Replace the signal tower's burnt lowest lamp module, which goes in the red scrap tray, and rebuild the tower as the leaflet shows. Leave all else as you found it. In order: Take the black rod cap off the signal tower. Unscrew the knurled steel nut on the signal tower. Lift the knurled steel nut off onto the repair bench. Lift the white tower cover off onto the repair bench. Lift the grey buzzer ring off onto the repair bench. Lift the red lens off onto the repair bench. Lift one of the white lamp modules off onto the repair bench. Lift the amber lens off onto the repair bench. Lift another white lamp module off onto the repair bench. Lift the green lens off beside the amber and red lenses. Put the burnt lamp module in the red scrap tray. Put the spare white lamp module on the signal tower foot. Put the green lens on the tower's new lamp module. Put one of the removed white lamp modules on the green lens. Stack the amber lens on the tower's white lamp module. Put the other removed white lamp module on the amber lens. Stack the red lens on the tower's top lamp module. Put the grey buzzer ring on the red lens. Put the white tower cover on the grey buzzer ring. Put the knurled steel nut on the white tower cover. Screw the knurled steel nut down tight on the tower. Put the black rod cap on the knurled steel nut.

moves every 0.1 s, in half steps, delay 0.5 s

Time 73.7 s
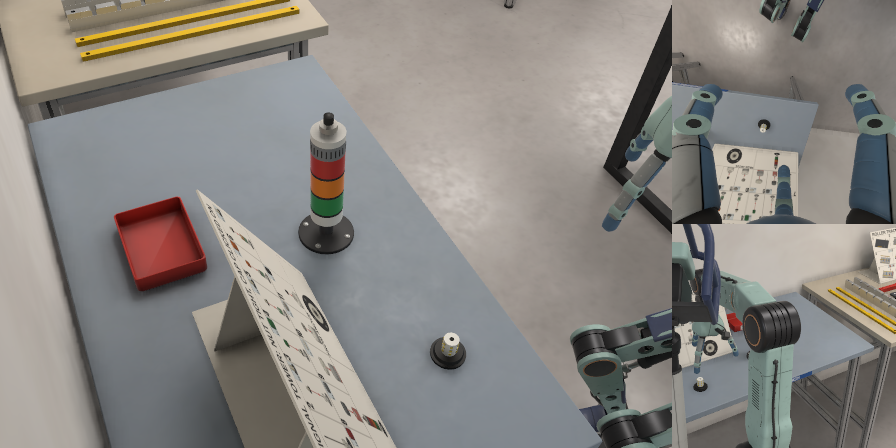C548 R603654406499600500507500400142t500418647i571541647m429541647e682582440

hold
B501499501
B503497502
B505493503
B507489505
B510486508
B513484509
B516481511
B518477513
B520474514
B522471515
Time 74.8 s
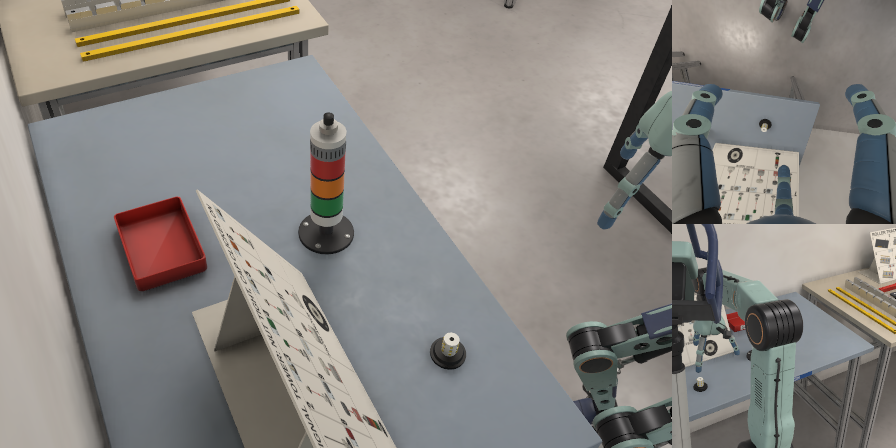C548 R601654407499600500508501400142t500418647i571541647m429541647e680582443

B523470517
B525469518
B527466519
B528464519
B528463520
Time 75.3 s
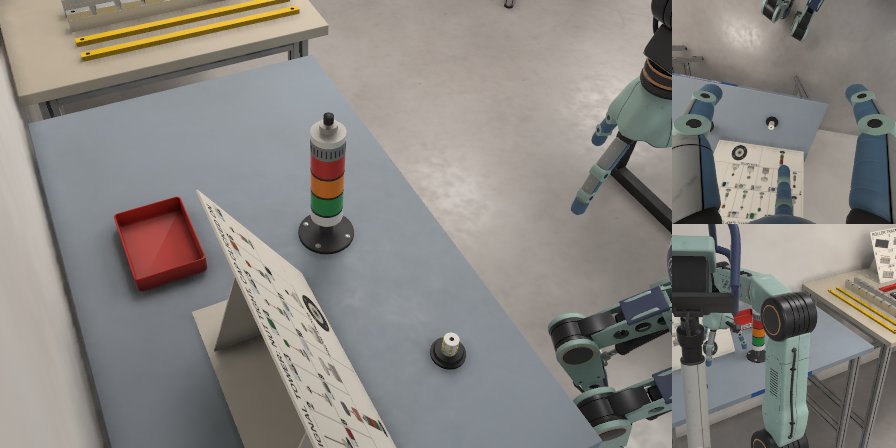C548 R593654415499600500512500401142t500418647i571541647m429541647e670582453

B529462521
B530462521
B530462521
B530462521
B530462521
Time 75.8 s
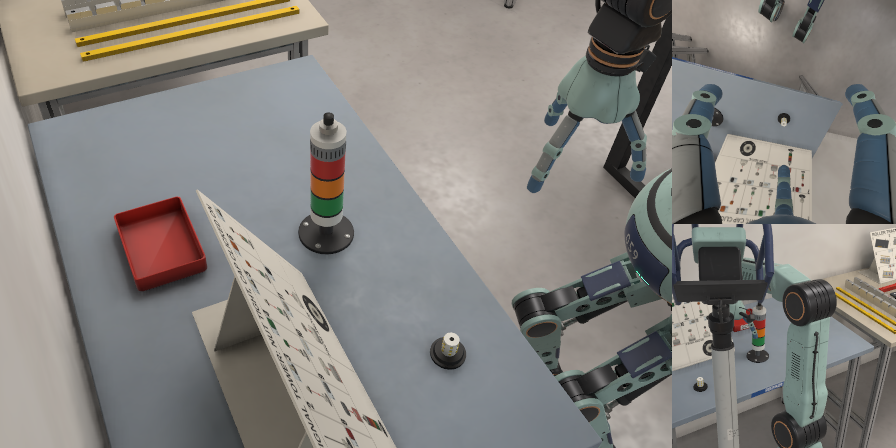C548 R580654425499600500519500402142t500418647i571541647m429541647e654582469

B530462521
B530462521
B529464521
B527465520
B526467518
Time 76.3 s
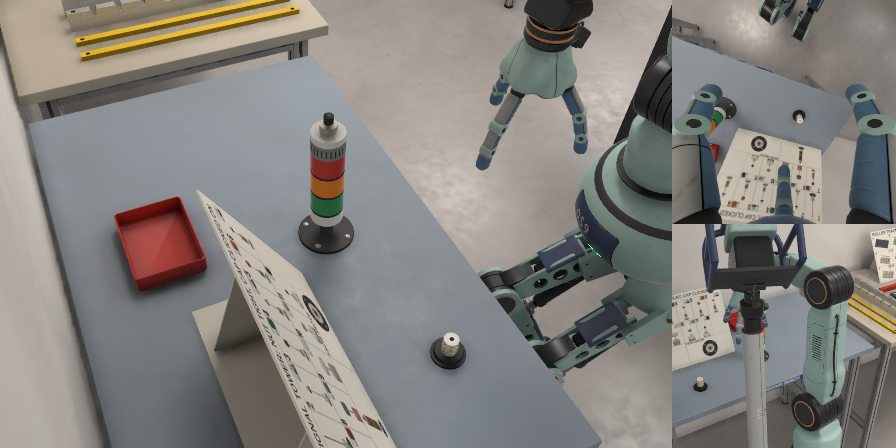C548 R563654436499600500526500404142t500418647i571541647m429541647e634582486

B524469516
B522472516
B520474515
B518476513
B516479511
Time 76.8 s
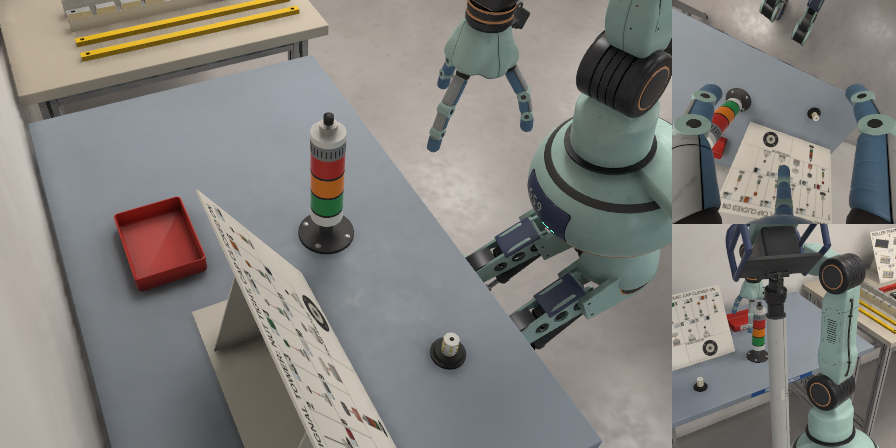C548 R547654446499600500534500406142t500418647i571541647m429541647e613582501

B514482510
B511486508
B509488506
B506492505
B504495503
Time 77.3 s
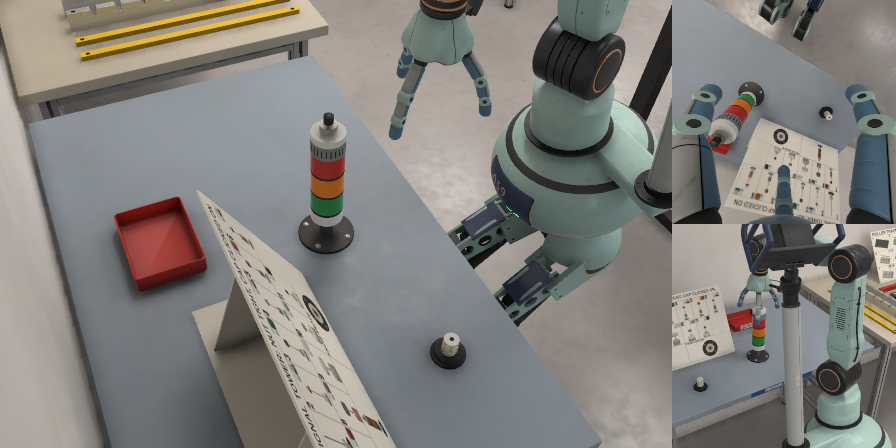C548 R533654452499600500539500408142t500418647i571541647m429541647e596582511

hold
hold
hold
R497498500500506500500t500502500i498499500m502499500
R492498501500514500500t500512500i490494500m510494500
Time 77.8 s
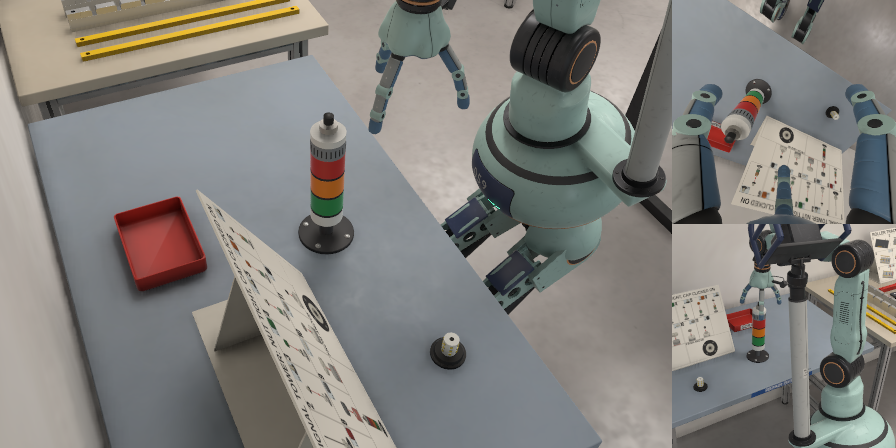C548 R527654455499600500542500409142t500418647i571541647m429541647e588582515

R486498501500524500500i490494500m510494500
R483496502500530500500t500510499i491495499m509495499
R480496502500534500500t500507499i491495499m509495499
R479496501500536500500t500506500i490495500m510495500
R479494501500536500500t500506500i489494500m511494500
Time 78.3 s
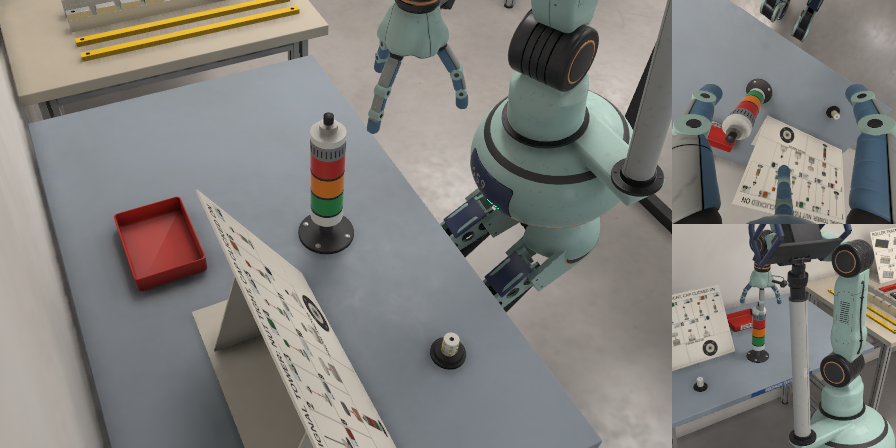C548 R526654455499600500541500409142t500419647i570541647m430541647e587582515

R479494501500536500500t500506500i489494500m511494500
R480496502500536500500t500507500i490494500m510494500
R480496502500536500500t500508500i490494500m510494500
R480494502500534500500t500508500i490494500m510494500
R477494502500536500500t500509500i490494500m510494500
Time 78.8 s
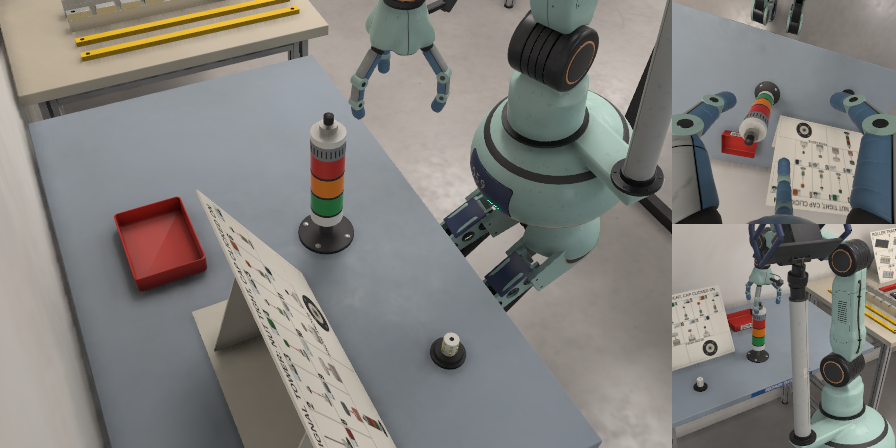C548 R522653455500600500514500401112t500435646i555532646m445532646e585582513

R477496502502536501500t500509500i490494500m510494500
R480498502502536501500t500511500i490494500m510494500
R480496502500536500500t500512500i490494500m510494500
R480496502500534500500t500512500i490494500m510494500
R479496501500536500500t500512500i490494500m510494500
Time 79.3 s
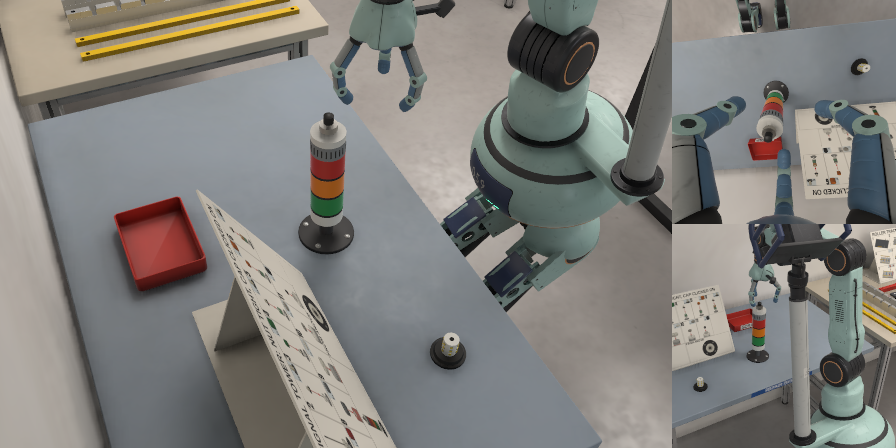C548 R516651456500600500480500402081t500445646i539523647m461523647e583583510

R479496501500536500500t500512500i495497500m505497500
R479498501500536500500t500512500i496498500m504498500
R477498502500536500500t500503500i498499499m502499499
R477498502500536500500t500509496i484491493m516491493
R479500501500532500500t500504500i499499500m501499500
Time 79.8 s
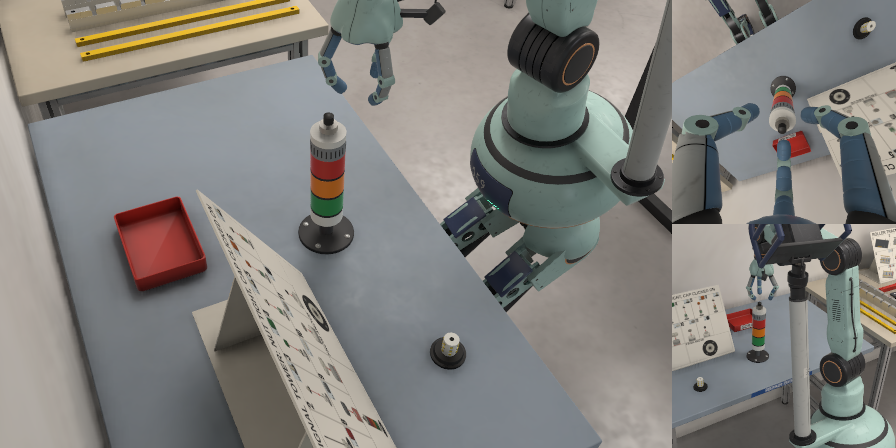C548 R510650456500600500448500414048t500462647i525514647m475514647e579583508

R472508503500522500500t500512496i488493494m512493494
R463514503500510500500t500500502i507504503m493504503
R472518503
R489516501
R500510500
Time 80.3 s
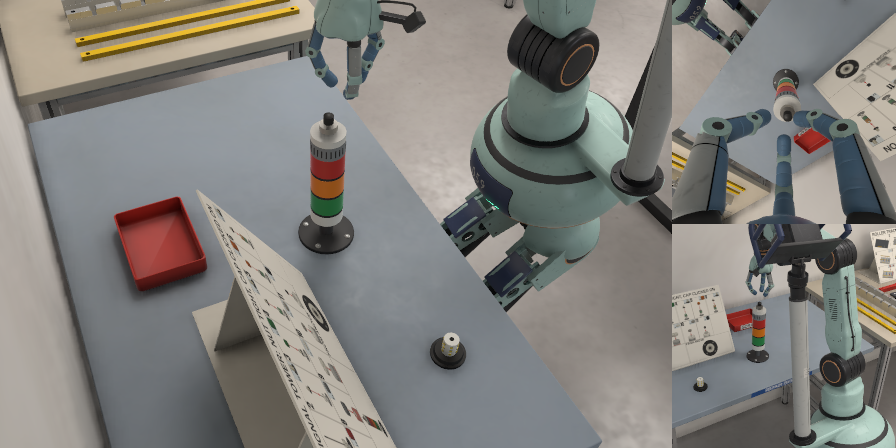C548 R504649457500600500423500437025t500475646i516509645m484509645e575585505

hold
hold
hold
R504518501
R509538502
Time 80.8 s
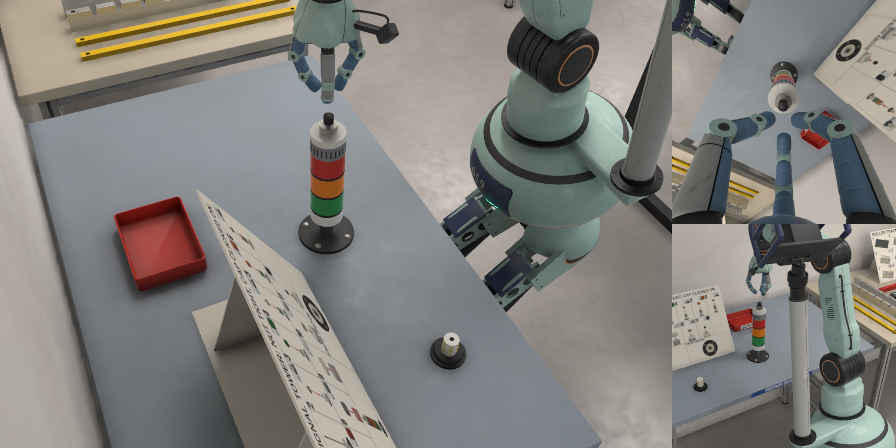C548 R498652457501600500416501445023t500480646i517510646m483510646e571586503

R507548501
R503548500
R500538500500502500500
R502522501
R502510501
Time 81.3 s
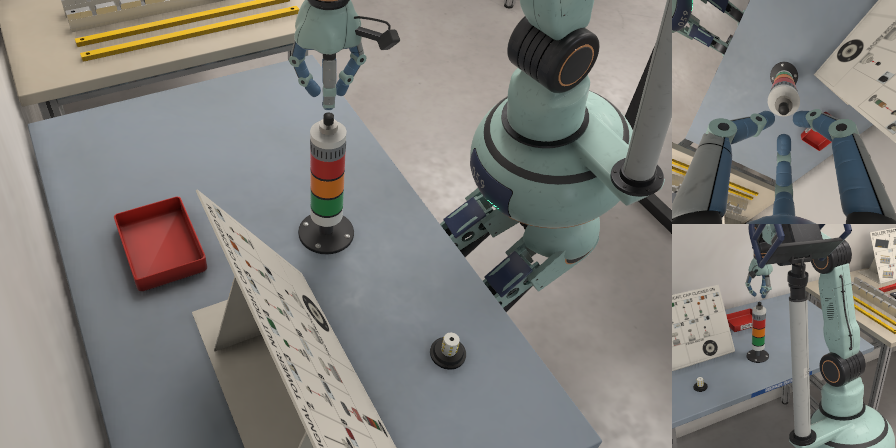C548 R499656457500600500417500445025t500479647i518510646m482510646e571586503

hold
hold
hold
hold
R498500499
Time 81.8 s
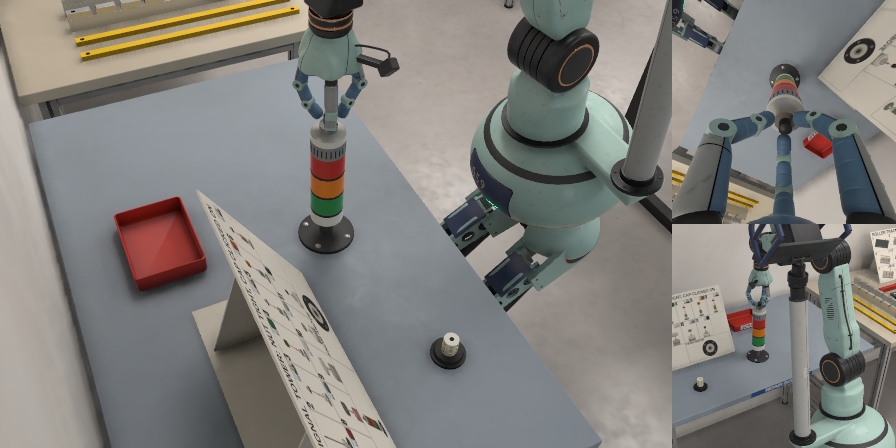C548 R499665457500600500416500446025t500479647i518510646m482510646e571586503

R497498497
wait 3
Rt500505500i496498500m504498500
hold
Rt500505500i496498500m504498500
Rt500505500i496497500m504498500
Rt500505500i496498500m504498500
Rt500505500i496497500m504497500
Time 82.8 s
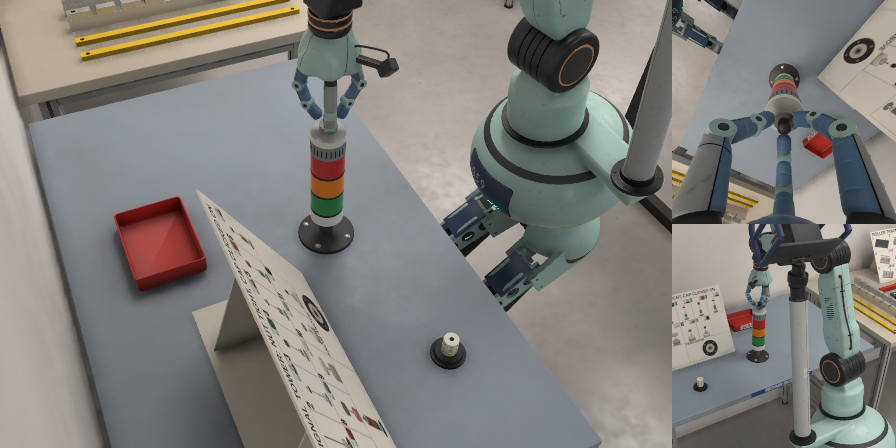C548 R499665457500600500416500446025t500479647i518510646m482510646e570587502

Rt500505498i494497497m506496497
Rt500515491i481489487m519489487
Rt500524484i471483476m529483476
Rt500526482i469482473m532482473
R498496499t500525483m531483474
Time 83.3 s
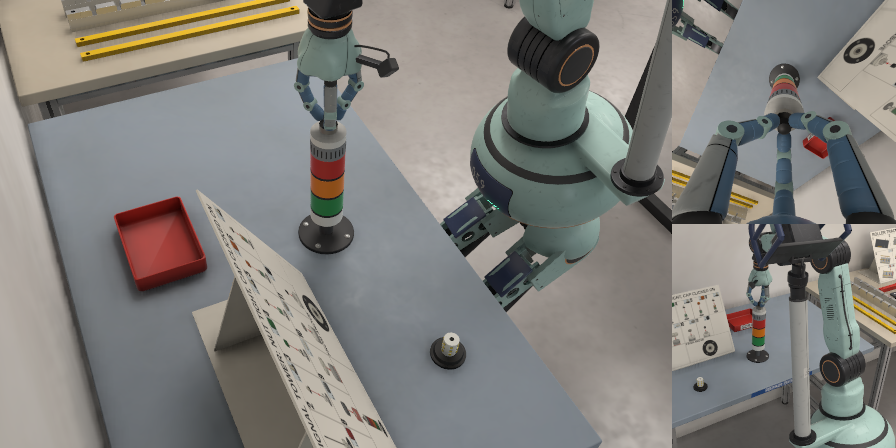C548 R499665457500600500416500446014t500486647i513507647m487508647e570587502

R498492499t500524484m530484475
hold
hold
hold
hold
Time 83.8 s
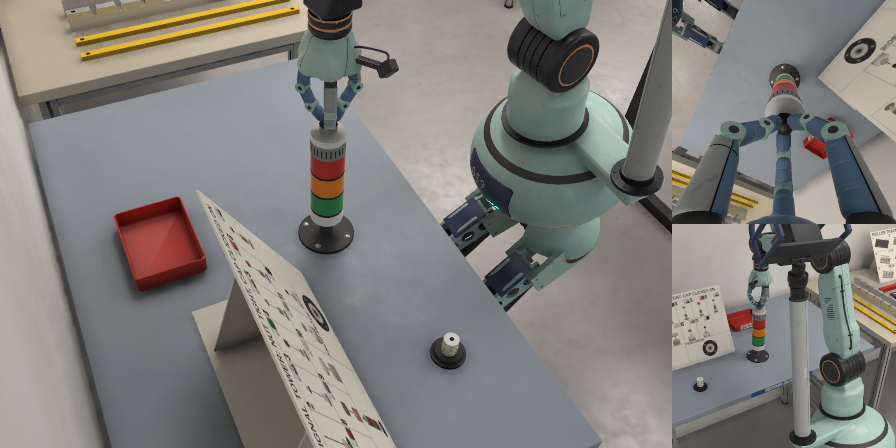C548 R499665457501600500416501446009t500489646i511506646m489506646e570587502

R500480500500506500500t500520487i473484479m527487480
R499462502500514500500t500518489i476486482m524489483
R495446509500522500500t500516491i478487485m522490486
R489442519500528500500t500515492i480488486m520491487
R478460542500530500500t500514492i480488487m519491488
R470488558500532500500i481489487m518491489
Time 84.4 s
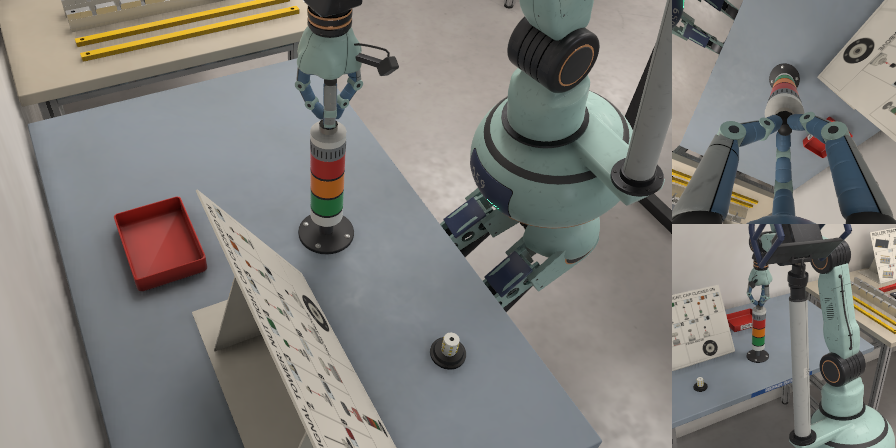C548 R499664457500600500416500446008t500489645i511507646m489506645e570587502

R469528560500534500500t500513493i481489488m517492490
R474560554502536501500i482490488
R479578545503536500500m516492490
R482586537502538501500t500512493
R483592533502538501500i482490489
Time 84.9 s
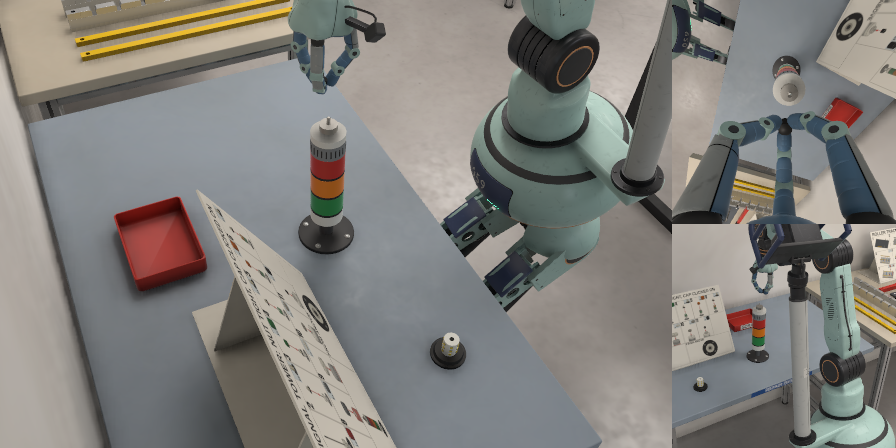C548 R496652463500600500406500467009t500488646i512506646m489507645e572586504

R486590530500538500500
R486590530500538500500t500512494m516492491
R487590528502538501500
R487590528502538501500
R487592528500540500500
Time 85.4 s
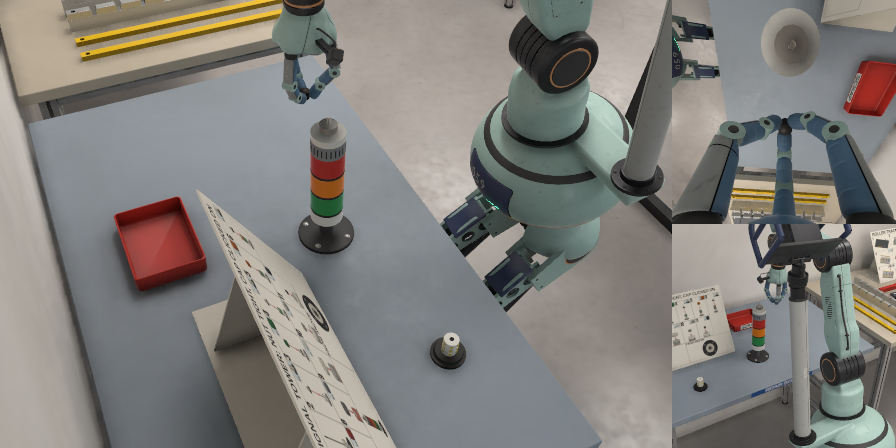C548 R489670476500600500400500501010t500488646i512506646m489507646e568587505

R487592528500538500500
R488594527500538503500
R491592521500538503500
R493588515502536501500
R495574509500530500500
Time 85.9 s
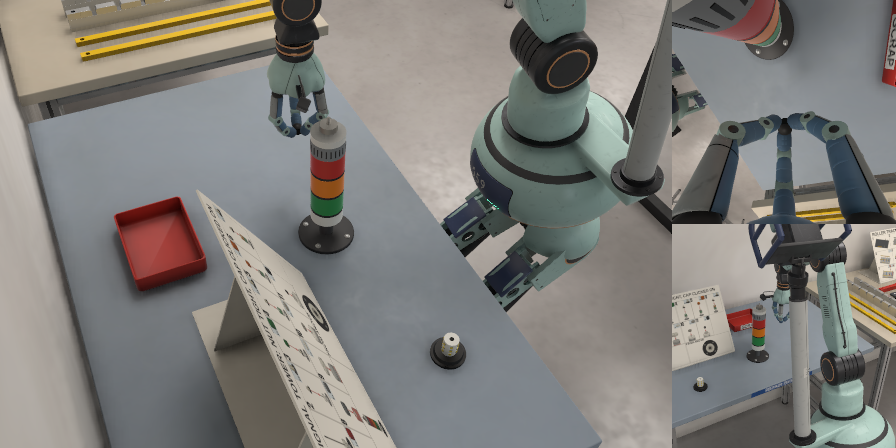C548 R485695484501600500407501536010t500488646i512506646m489507646e559591503

R499556504499522502500
R502538501500516503500
R502526501502510501500
R500516500500506500500
R500510500500504500500
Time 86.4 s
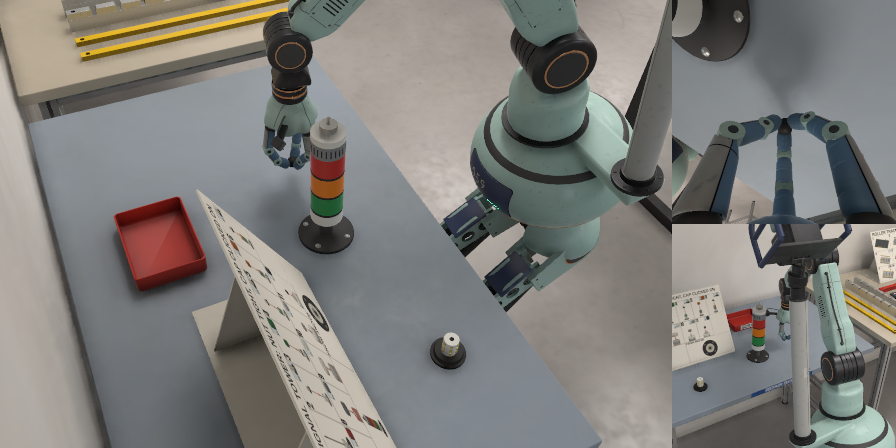C548 R482720490501600500425501566010t500488646i512506646m489507646e546599502

R500504500
hold
hold
R500500500
hold
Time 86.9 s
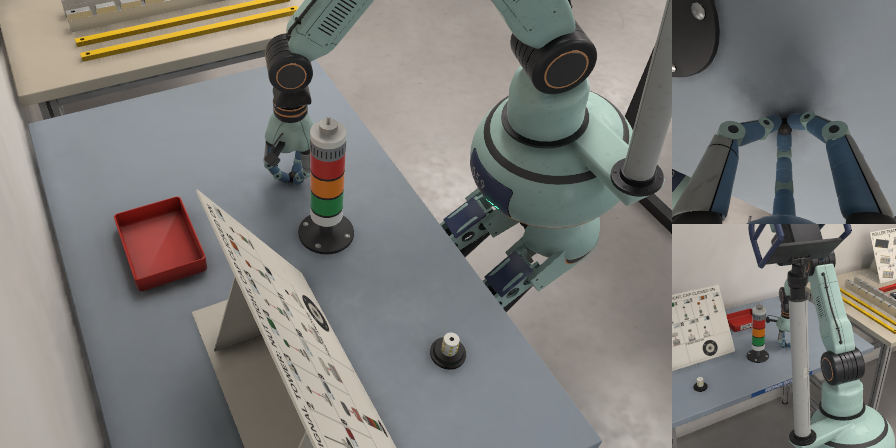C548 R482729490500600500434500575010t500488646i512506646m489507646e540603501

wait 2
R500502500t500508496i489495494m510496495
Rt500501499i498499499m502499499
Rt500498500i501501500m499501500
R500500500t500496500i503502500m497502500
R500484500t500492500i507504500m493504500
R498462499t500486500i512507500m488507500
R504438493500506500500t500490500i509505500m490505500
R506428487500512500500i505503501m494503501
R507436485500522500500
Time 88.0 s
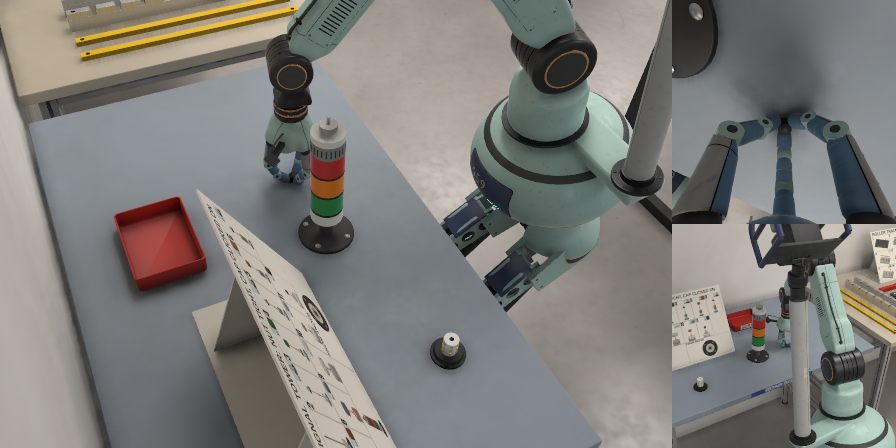C548 R482729490500600500434500575012t500487646i513507646m488507646e540603501

R507448485500532500500
R507454485500536497500t500500501
R507456485500536497500
R507454485500538500500
R507454485500538500500
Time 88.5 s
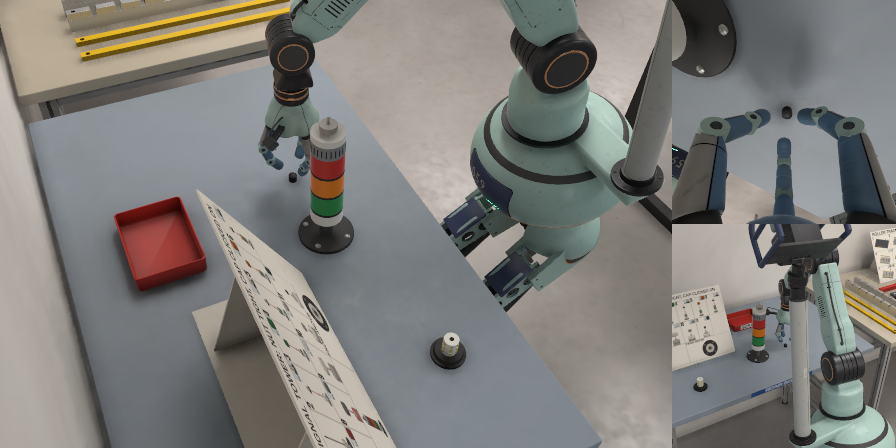C548 R483717488500600500437500578038t500473646i524513646m477513646e547598502

R508454484500536500500
R507456482501536498500
R506456484501536498500
R507456485500536500500
R508456484500536500500
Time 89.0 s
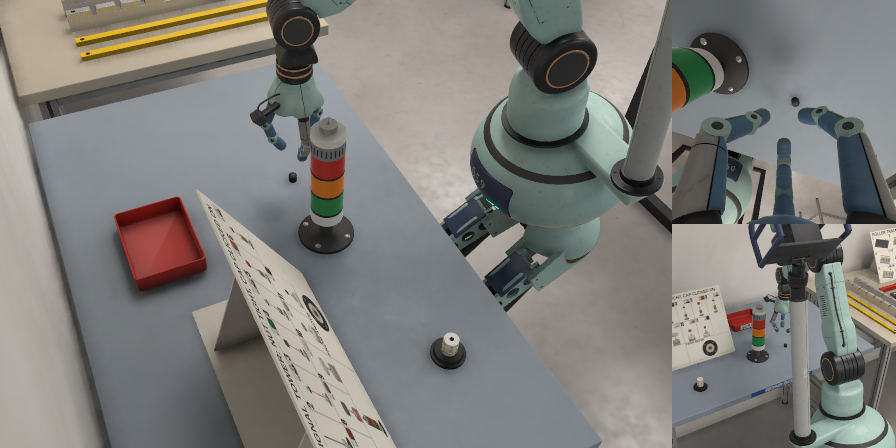C548 R485705485500600500462500593038t500473647i524513647m476514647e555593503

R508454484500536500500
R507454485500538500500
R507456485500536500500
R507456482500536497500
R508454481500538497500
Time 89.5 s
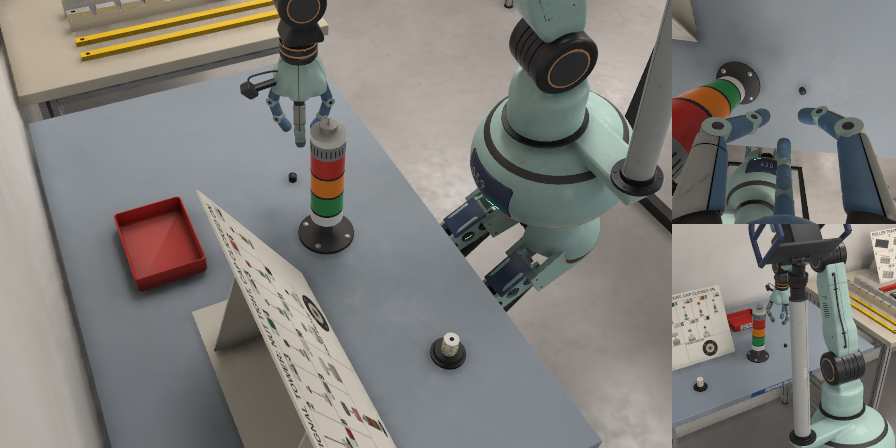C548 R487691480500600500500500600038t500473647i524513647m476514647e561590503

R508456481500538500500
R511456481500536500500
R512456476500534500500
R517458467500530500500
R527464449501518498500
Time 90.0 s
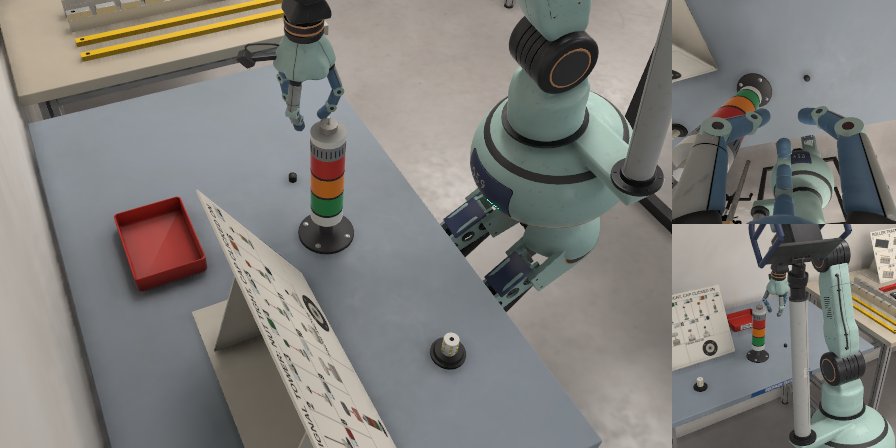C548 R489679476500600500534500594038t500473647i524513647m476514647e566588504

R534476434
R527504442
R520524460
R511528481
R502522494
